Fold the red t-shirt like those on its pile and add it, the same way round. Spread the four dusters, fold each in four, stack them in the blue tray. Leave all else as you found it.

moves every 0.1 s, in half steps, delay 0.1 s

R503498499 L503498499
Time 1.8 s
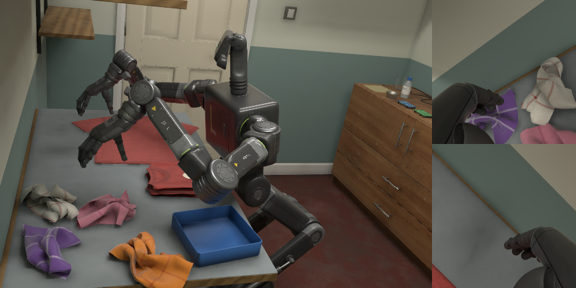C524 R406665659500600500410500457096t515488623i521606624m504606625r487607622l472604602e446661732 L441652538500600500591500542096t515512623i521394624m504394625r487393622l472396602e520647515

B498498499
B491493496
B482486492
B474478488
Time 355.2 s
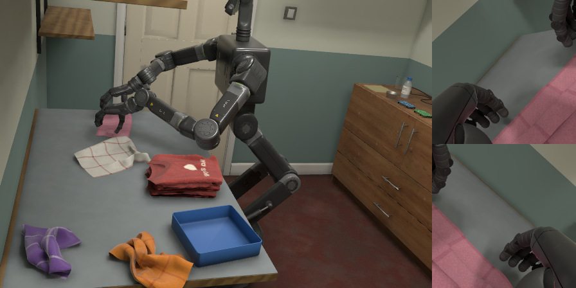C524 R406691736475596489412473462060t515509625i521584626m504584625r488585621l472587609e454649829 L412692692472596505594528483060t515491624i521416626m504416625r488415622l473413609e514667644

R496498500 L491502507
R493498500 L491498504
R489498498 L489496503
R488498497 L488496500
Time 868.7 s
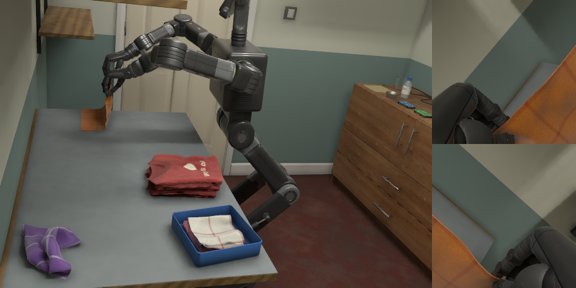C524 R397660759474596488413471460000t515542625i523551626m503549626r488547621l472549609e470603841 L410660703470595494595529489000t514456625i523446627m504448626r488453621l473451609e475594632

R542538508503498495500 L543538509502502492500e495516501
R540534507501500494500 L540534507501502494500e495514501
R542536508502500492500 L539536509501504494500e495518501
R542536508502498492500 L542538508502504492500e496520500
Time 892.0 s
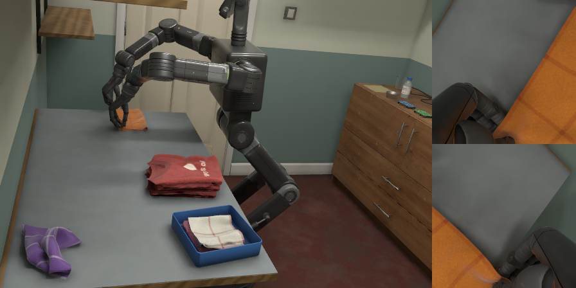C524 R405694761529595507415529456000t514539625i521553626m504554625r488554622l473555609e455610826 L423694708528595491596471498003t515461624i521443626m504444625r488445621l472443609e467609646

R496496495t501491499i500511499m500509500r500509500l500509500 L494498499t500510500i500492499m500490500r500490500l499490500
R491498492t500485500i500513500m500514500r500510499l499513500 L488498500t500512500i500488500m500488500l500487500
R486498489r500509500l499512500 L484496500r500490500
R483498490r500508500l500507500 L479496499t500504500
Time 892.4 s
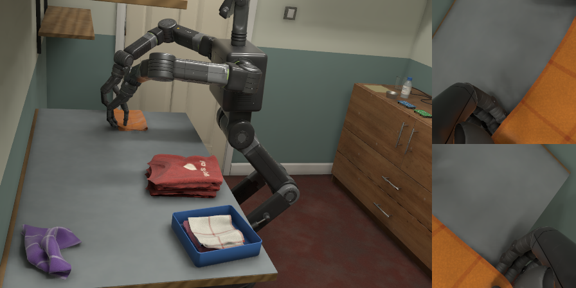C524 R403693760529595507415529456022t515529624i521567625m504565625r488563621l472567609e453610824 L421694708528595491596471498025t515473624i521433625m504433625r488435621l472432609e466610647

R483494490 L480494498l500498500
R484488488500500500500e488494481 L482490499l500499500
R486480489e492488486 L484482500500500500500
R489472491 L487474499e499484509
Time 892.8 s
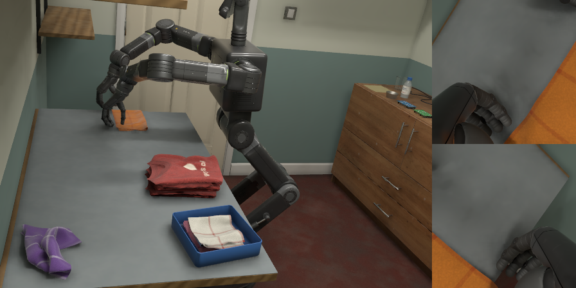C524 R399692758529595507415529455030t515524624i521569625m504569625r488570621l473571609e451609821 L416693708528595491596471498030t515476624i521431625m504431625r488430621l472429609e466611649

R494470494 L491470499
R498476496 L497476498
L501490498
hold
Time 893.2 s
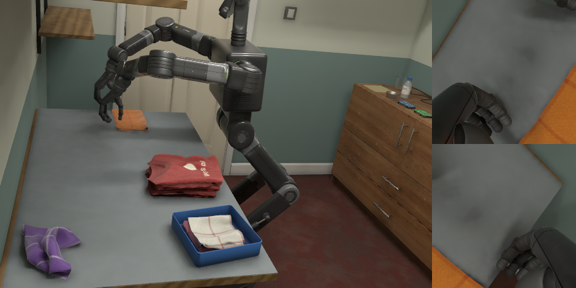C524 R397688757529595507415529455030t515524624i521569625m504569625r488570621l473571609e451607821 L414688708529595491596471498030t515476624i521431625m504431625r488430621l472428609e466608649

R501498498 L501498498
hold
R502496504498496503500t500499500i500501500m500501500r500501500l500502500 L506492494
R504490509496492507500 L512482488501502503500
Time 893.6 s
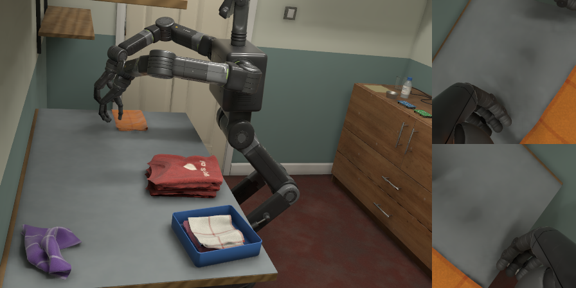C524 R397688757528596507416528455030t515524624i521569625m504569625r488570621l473572609e451607821 L414688708529595491596471498030t515476624i521431625m504431625r488430621l472428609e466608649

R505486515491488511500i500501500m500502500r500501500 L517472482503504506500
R507482516489484514500 L523468481502504508500
R507484520489482514500t500499500i500501500r500501500l500501500 L526466476502504508500
R506484522490482517500 L527464474504506509500
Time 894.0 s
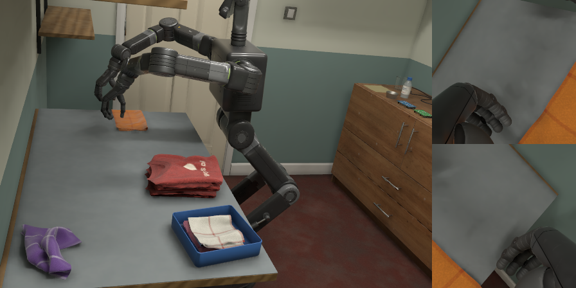C524 R397685760519598503419518444033t515523624i521570625m504571625r488571621l473573609e457609829 L418682704523597491597476495030t515476624i521431625m504431625r488430621l472428609e469603642

R507486523487480518500i500501500m500501500r500501500 L529466471503506511500
R510488522487478518500 L534470469503506511500
R513490522487478518500t500499500i500501500r500501500l500501500 L536474466503506511500e529478455
R513490522486476520500 L538478464504506509500e532478449
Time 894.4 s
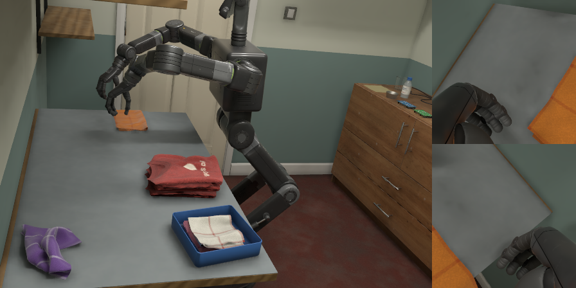C524 R398683765506600496427502432034t515523624i521571625m504572625r488572622l473574609e464612837 L424676698515599493598484490030t515476624i521431625m504431625r488430621l472428609e474598631

R515494523484474519500t500498500i500501500m500501500r500501500 L539482465504506509500
R515498523482474515500 L539484465505506508500
R517504522480472514500i500501500r500501500l500501500 L542488464505504508500
R517506522481470512500 L542488464503504506500
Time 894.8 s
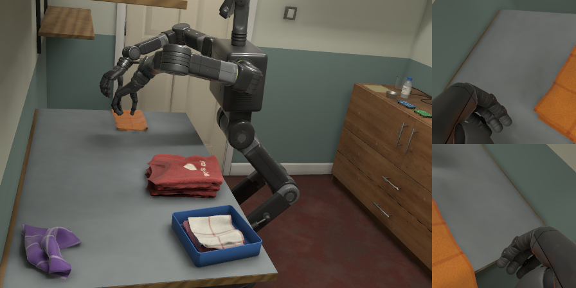C524 R400683769498599486439488422037t515521624i521572625m504573625r488573622l473575609e470615842 L430673692509599495599490487030t515476624i521431625m504431625r488430621l472428609e480596624

R518508525481468512500i500501500m500501500l500501500 L542490464503504506500
R521512524478468513500 L542492464503504506500
R522514522478468513500t500499500i500501500r500501500l500501500 L541494466503504506500e542496457
R523516520479468511500 L539494470504504505500
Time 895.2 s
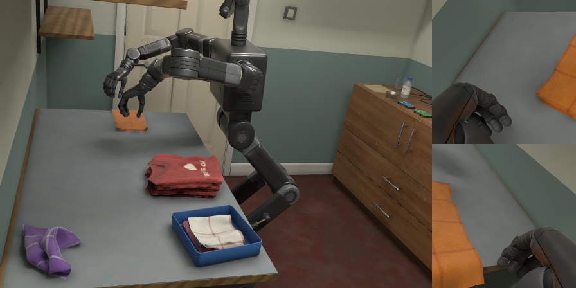C524 R404686773493595470462469413038t515521624i521573625m504574625r488574622l473576609e477622846 L439672685504600498599496483030t515476624i521431625m504431625r488430621l472428609e490596611

R521516519479468511500i500501500m500501500 L535494472504504505500
R520518517479468511500 L531496474504504505500
R518518513479468511500t500499500i500501500r500501500l500501500 L526498480
R514516511478470510500e486538485
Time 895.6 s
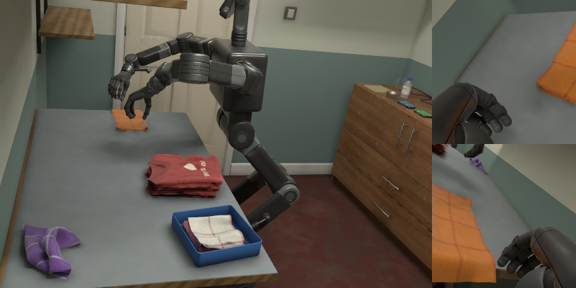C524 R408689777495589455484454412040t515520624i521574625m504575625r487575622l473577609e477627846 L445671680500600500598500481030t515476624i521431625m504431625r488430621l472428609e497597604

R512518507475472506500t500498500i500501500m500501500r500501500l500501500e484550479
R513520505474476501500e485562475
R513518501473478498500i500501500r500501500l499501500e483564469
R512518500474480496500e482562464
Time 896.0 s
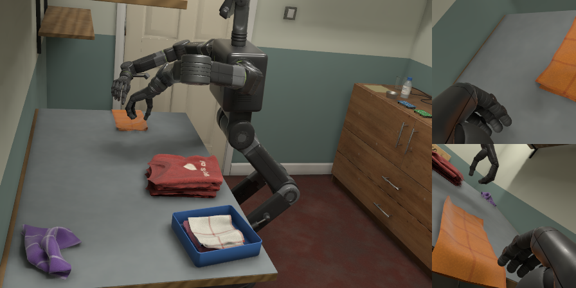C524 R411693778502579439501439421042t515518624i521575625m504575625r487576622l473577609e474639841 L445671680501600500598500481030t515476624i521431625m504431625r488430621l472428609e497597604

R514520496476480497500m500501500r500501500l500501500e478558459
R513520494476480497500l500501500e478552455
R511518493478482498500t500499500i500501500r500501500l500501500e475548452
R510516492480484498500l500501500e476546451
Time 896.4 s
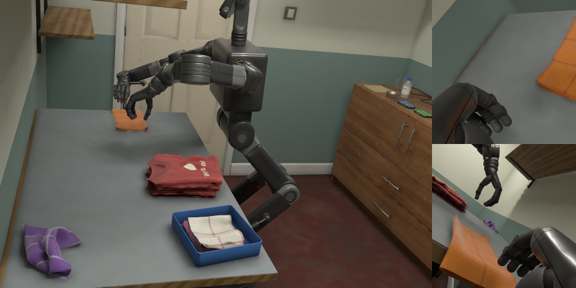C524 R413696777511568428509427432043t515518624i521576625m504576625r487577622l473579609e470647834 L445671680501600500598499481030t515476624i521431625m504431625r488430621l472428609e497597604

R510514492483484497500t500498501i500501500m500501500r500501500l500501500e478544447
R510514492483486497500e477540445
R507510492487490499500e483528455
hold
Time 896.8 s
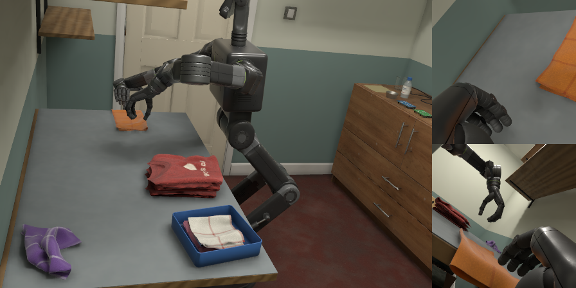C524 R415699775520557421514418444046t514516625i521577625m503577625r487577622l473579609e465658822 L445671680501600500598499481030t515476624i521431625m504431625r488430621l472428609e497597604

R504498498500498500500
hold
R503498499
Rt501498500i500503500m501502500r500503500l500503500
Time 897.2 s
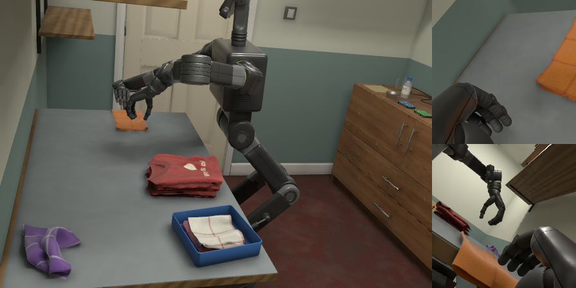C524 R415699775521557421514418445046t514516625i521577625m503577625r487578622l473580609e465658821 L445671680501600500598499481030t515476624i521431625m504431625r488430621l472428609e497597604

R503502490498500499500
R504506481497498501500m500502500
R507506472t500496500i500503500m500504500r500503500l500503500e508518491
R509500468t500498500i500502500m500502500r500502500l500502500e516520500
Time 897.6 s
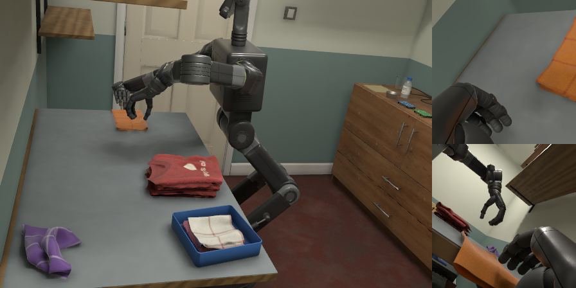C524 R415701773522556420515417446050t515514625i521580625m504579625r487580622l473582609e465659820 L445671680501600500598499481030t515476624i521431625m504431625r488430621l472428609e497597604

R513498466t500496500i500504500m500504500r500504500l500503500e520520505
R510496467m500503500l500503500e517518503
R509496468l500502500e514516499
R509496473e513514498
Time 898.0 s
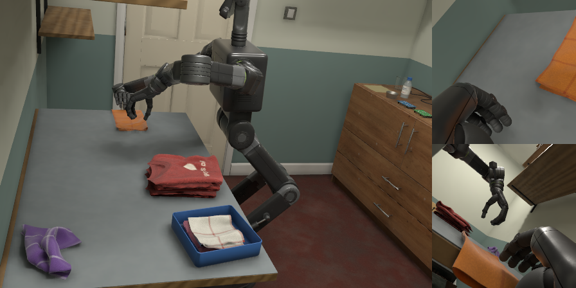C524 R417701765522556420515417446059t515510625i521584625m504584625r487584622l473587609e468664820 L445671680501600500598499481030t515476624i521431625m504431625r488430621l472428609e497597604

R507494481e511510502
R504494489e506508501
R503494495e504504500
hold
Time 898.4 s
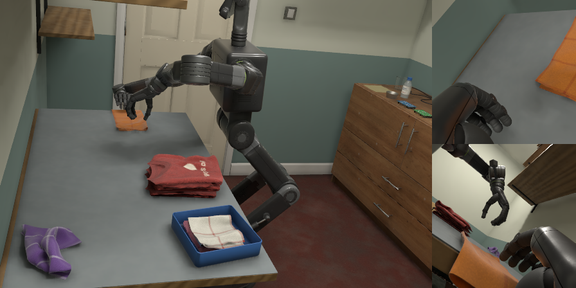C524 R418700763521556420515417446059t515510625i521584625m504584625r487584622l473587609e470665820 L445671680501600500598499481030t515476624i521431625m504431625r488430621l472428609e497597604

hold
hold
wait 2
R503492499498502499500t500502500i500498500m500499500r500495500l500495500
R501488503t500507499i500496500m500498500r500494500l500494500
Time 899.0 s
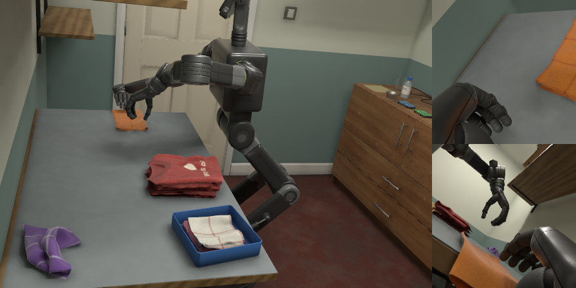C524 R418700762521556420515417446059t515510625i521584625m504584625r487584622l473587609e470665820 L445671680501600500598499481030t515476624i521431625m504431625r488430621l472428609e497597604

R500484507t500504500m500496500r500497500l500497500
R500484512500500500500t500505500i500497500m500498500r500496500l500497500
R499484513t500501500i500498500m500498500r500498500
R499482513t500504500i500495500m500495500r500496500l500496500
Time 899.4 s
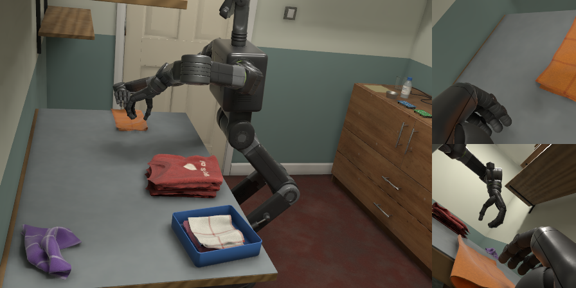C524 R418697765521556420514417446049t515516625i521579625m504581625r487578622l473580609e471664822 L445671680501600500598499481030t515476624i521431625m504431625r488430621l472428609e497597604

R499480509
R501482503t500504500i500495500m500495500r500495500l500496500
R501486498t500504500i500496500m500495500
R503488495t500504499i500498500m500499500r500495500l500495500e505508499
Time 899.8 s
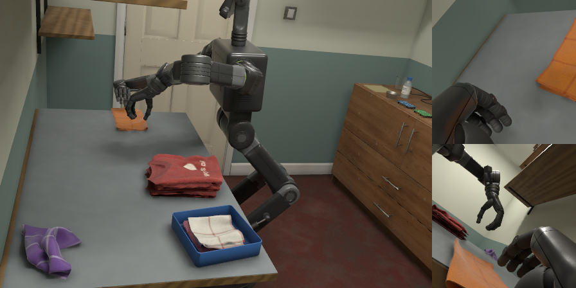C524 R417694766521556420514417446039t515520625i521574625m504575625r487573622l473576609e471663823 L445671680501600500598499481030t515476624i521431625m504431625r488430621l472428609e497597604

R504490493t500501500i500499500m500498500r500498500l500499500
R504494493t500501500r500496500l500496500
Rt500508499i500496499m500497499l500496500
Rt500501500i500498500m500498500r500499500l500499500
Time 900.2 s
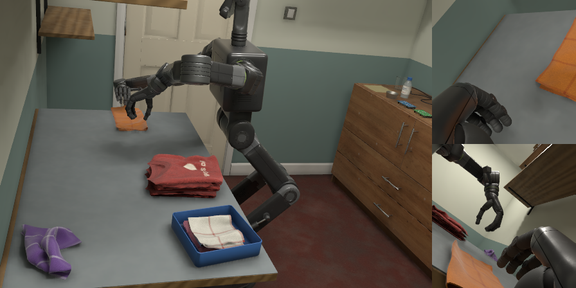C524 R418693765521556420514417446034t515523624i521572625m504573625r487569622l473572609e472664823 L445671680501600500598499481030t515476624i521431625m504431625r488430621l472428609e497597604

Rt500503500r500498500l500498500
Rt500509498i500496499m500497499r500498500l500497500
Rt500501500i499500500m500499500r500499500l500499500
Rt500505499i500497500m500498500r500498500l500498500
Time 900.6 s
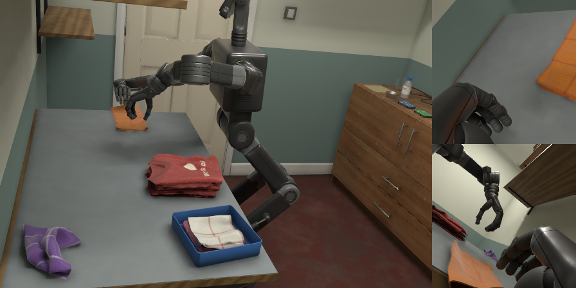C524 R417693765521556420514417446024t515530623i521568624m504570625r487567622l473569609e472664823 L445671680501600500598499481030t515476624i521431625m504431625r488430621l472428609e497597604

R503500499t500496501i500499501m500497501r500501500l500501500
R502502501t500502500i500499500m500499500r500499500l499498500
R502502501t500498501m500499500r500499500
R502502501t500502501i500496500m500495500r500496500l500496500
